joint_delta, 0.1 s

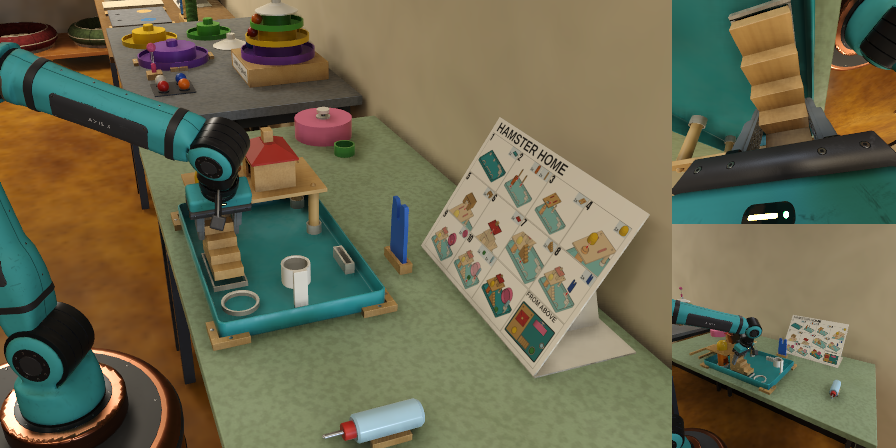R joints 51 -17 124 21 87 -125, 351 -228 85, 14 40 -91, -94 34 0, 55. Base. Camera -215 -1269 739, 56 68 -48, 77 -64 0

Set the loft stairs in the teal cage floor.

R500502505500494498487 B500500500
